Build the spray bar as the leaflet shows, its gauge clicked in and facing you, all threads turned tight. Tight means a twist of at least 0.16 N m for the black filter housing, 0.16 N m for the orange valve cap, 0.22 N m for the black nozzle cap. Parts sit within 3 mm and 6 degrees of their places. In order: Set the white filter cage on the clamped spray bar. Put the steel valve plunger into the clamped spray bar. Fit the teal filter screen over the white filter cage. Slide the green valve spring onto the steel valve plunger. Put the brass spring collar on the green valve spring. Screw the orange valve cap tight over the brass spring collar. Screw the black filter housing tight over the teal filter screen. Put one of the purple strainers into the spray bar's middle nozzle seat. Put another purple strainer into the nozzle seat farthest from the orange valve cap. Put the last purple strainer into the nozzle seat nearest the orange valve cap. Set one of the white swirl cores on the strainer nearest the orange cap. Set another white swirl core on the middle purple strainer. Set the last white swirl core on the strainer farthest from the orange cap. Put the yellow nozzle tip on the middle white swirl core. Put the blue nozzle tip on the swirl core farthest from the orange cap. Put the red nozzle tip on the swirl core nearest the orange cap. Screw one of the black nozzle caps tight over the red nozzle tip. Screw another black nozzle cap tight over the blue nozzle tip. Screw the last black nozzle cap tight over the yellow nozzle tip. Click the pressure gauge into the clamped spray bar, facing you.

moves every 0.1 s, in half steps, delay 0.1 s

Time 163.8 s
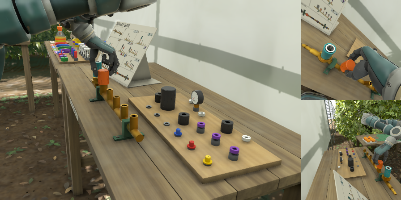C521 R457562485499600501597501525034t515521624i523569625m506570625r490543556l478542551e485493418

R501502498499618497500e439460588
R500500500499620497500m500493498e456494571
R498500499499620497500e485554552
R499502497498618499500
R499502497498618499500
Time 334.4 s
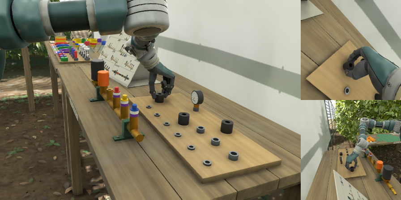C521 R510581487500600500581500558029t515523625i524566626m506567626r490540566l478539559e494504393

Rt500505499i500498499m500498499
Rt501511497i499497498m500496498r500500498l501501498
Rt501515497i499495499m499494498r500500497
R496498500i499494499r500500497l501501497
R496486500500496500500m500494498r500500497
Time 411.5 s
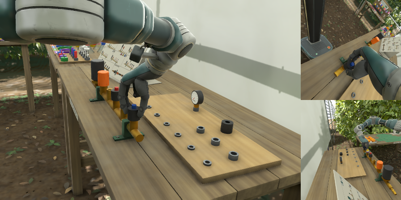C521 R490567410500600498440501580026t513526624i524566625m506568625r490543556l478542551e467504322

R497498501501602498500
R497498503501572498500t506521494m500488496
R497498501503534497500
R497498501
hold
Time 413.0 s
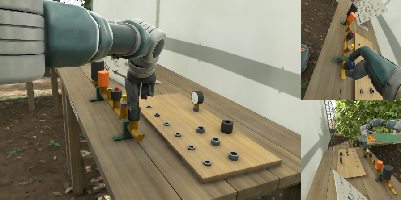C521 R490567410500600500481500598039t515520624i524573625m507575626r490542557l478541552e462508316

R499498504502390501500i500501500r500499503l500499502
R497498501502384501500r500500502l500500502
R497498501502384501500r500500502
R497498501500384500500l501500502e553486592
R498498499500384500500r500500502e546480594
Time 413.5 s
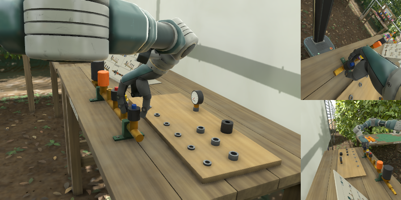C521 R490567410500600501404500529041t515519624i524575625m507575626r490541563l478540557e477506337

R500498500500382500500r500500502l501500502
R498498499498382499500r500500502
R498498499498384499500e520486567
R498498499501384498500l500499501e510462559
R498498499501384498500e503452550
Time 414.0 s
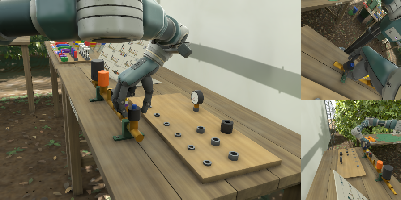C521 R490567410499600500420499440041t515519624i524575625m507575626r490541565l479540559e483500356

R498498499498382499500l500500501
R498498499498384499500e494458521
R499500502500384500500e490454505
R497498501502384501500
R496500500499384502500
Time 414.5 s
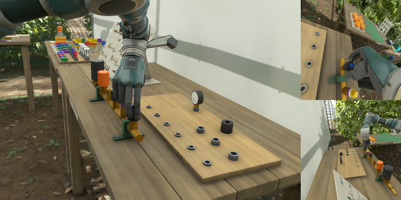C521 R491567411500600500512500401041t515519624i524575625m507575626r490541566l478539560e481490360

R496500500499384502500
R497500501500384500500
R497500501502384501500
R495500502502384501500e461540387
R495500502502384501500e447564367
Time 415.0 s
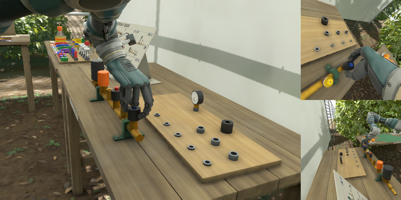C521 R490567410499600500592501461041t515519624i524575625m507575626r490541566l478539560e475493340

R496500500502384501500
R498498499502388501500
R499498502503396499500
R499500502503408499500
R501498503503440499500
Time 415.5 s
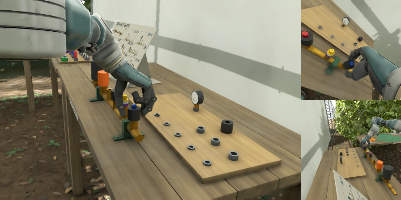C521 R490567410500600499579500561041t515519624i524575625m507575626r490541566l478539560e459507314

hold
R499498502502496501500
hold
hold
Rt500502500i500497500m500497500
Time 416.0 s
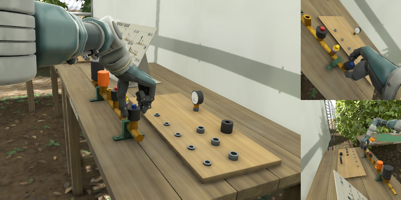C521 R490567410500600500572500569041t515519624i524575625m507575626r490541566l478539560e458509312

R497500501499502502500t500505500i500495500m500494500
Ri500495500
R497500501500504500500t500505500i500495500m500494500
Rt500504500i500495500m500494500
Rt500501500i500499500m500499500
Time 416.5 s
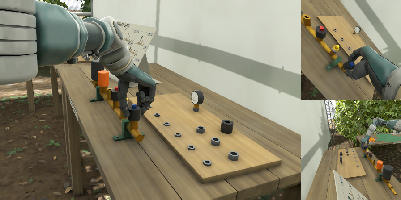C521 R490567410500600500574500567029t515524625i524568626m507568626r490541566l478539560e458508312

R496500500498502499500t501514497i499493498m499493497r500500499l501500499
R496500500498506499500t503530489i498485495m499485493r500500497l501500497
R496500500500522500500t505540482i497479492m499479490
R497498501500538500500m499480491r500500497l501500497
R497498501498550499500i497478493m499479491r500500497
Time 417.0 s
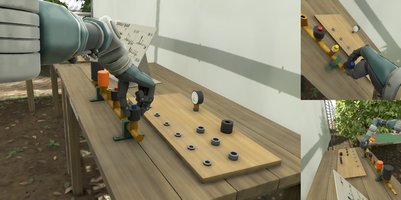C521 R490567410500600500580500559025t514527624i524567625m506567625r490541563l479539557e460507314

R497498501498558499500l501500498
R498498499498562499500r500500497l500500498
R498498499500562500500
R498498499498562499500i496478492r500501497l500500498
R498498499498562499500
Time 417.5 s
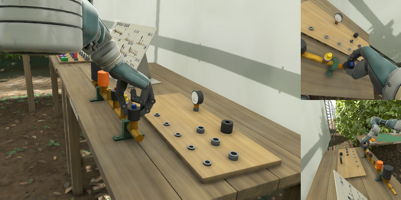C521 R490567411500600500600500507024t515527624i525567626m506567625r490541559l479539554e470502327

R498498499498562499500
R498498499498560499500r500501498l500501499
R499498497498560499500e526476561
R499498497498562499500
R499498497498564499500t508539482r499501499l500501499
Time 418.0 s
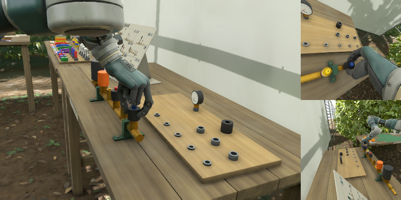C521 R490567411500600500591500460025t512526624i525566625m506566625r490542556l478540552e478497343

R499498497500560500500
R497496497500546500500
R497496497500532500500t513540482i496481493l500501500e505490521
R496498500500490500500e498500495
hold
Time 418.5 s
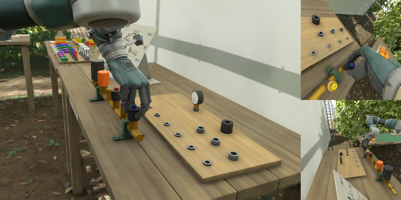C521 R490568411500600500572500431024t509526624i524565625m506567625r489543556l478542551e480496350

R496498499t514540481m499479490
hold
hold
R498498499500518500500
R498498499500532500500e505492521
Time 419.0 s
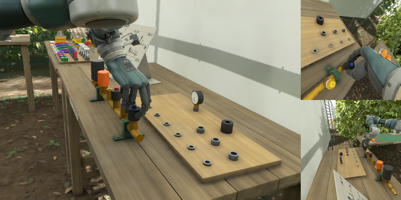C521 R490568411500600500571500430025t511526624i524565625m507566625r489543556l478542551e480497349

R497498501500526500500
Rt514541481i496480492
hold
Rt516541481
Rt513532488i498485495m498483493
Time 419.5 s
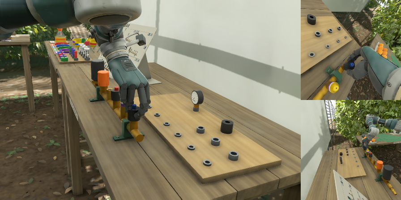C521 R490568411500600501566500425025t510526624i524565625m508567625r489543556l478542551e481496352

Rt505511498i499495499m499494498
R498496499t500499500i500501500m500501500
Rt500499500
Rt500499500i500502500m500502500
R497496501t501499500i500502500m500502500
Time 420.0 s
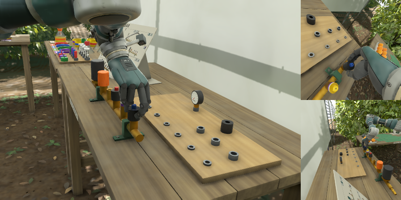C521 R490567411500600501565501424030t509523624i524567626m507569626r489543556l478542551e481496352

R497494501t502495500i500505500m500505500r500499502l500499501
R497478501500498500500t504490500i500510500m500510500l500500503e493476497
R503460503500492500500t504490500i500511500m499510500r500498506l501499504e486458493
R531452509500480500500t503494500r500499504l501498506e484464486
R564458517500468500500t502498500l501498503e488482481
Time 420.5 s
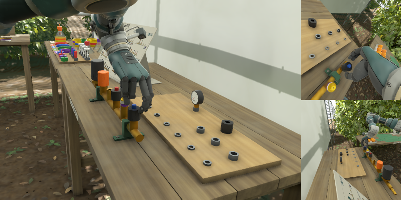C521 R493561412500600501570501429052t514513624i524579626m507580626r490541561l478540556e479490351

R592474522500462500500t501500500r500500502l500500502e493498485
R604490524500462500500l501500502e501514492
R610500526500462500500r500500502l501499502e506522496
R610506526501462498500r500500502l501500501
R610514526501462498500r500500502l500500501
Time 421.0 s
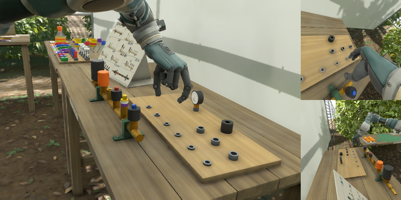C521 R522558419499600500591501459053t515513624i524580626m506581626r490540564l479539559e479492349

R608518525501462498500r500500502
R608524525501460498500
R606530525501460498500
R604542524501462498500l501500500
R595550525503462497500
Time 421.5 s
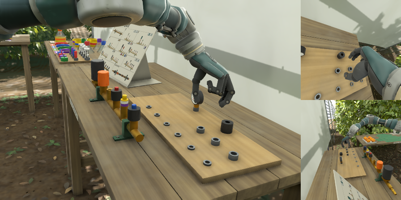C521 R548565425499600499599501489053t515513624i524580626m506581626r490540566l478539560e482498356

R568554519503462497500
R539550510501464498500e508530514
R516538504501476498500
R503526503501488498500
hold
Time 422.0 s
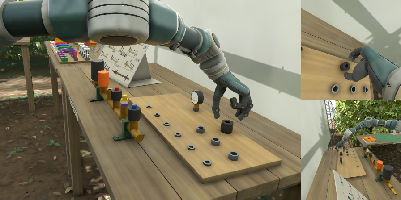C521 R558576427500600500599500514053t515513624i524580626m506581626r490540566l479539560e484505359

hold
hold
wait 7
R497498503
hold
hold
